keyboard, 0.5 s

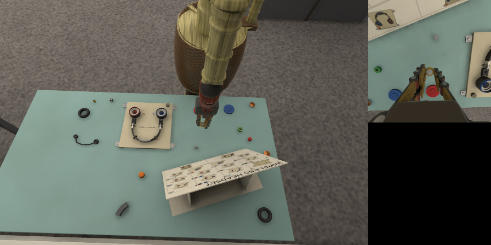R 105 807 422, 0 100 0, -100 0 2, 23. Base. Camera 887, 2 88 47, 100 -2 0

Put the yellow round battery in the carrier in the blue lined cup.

> a105 r6 w42 x23
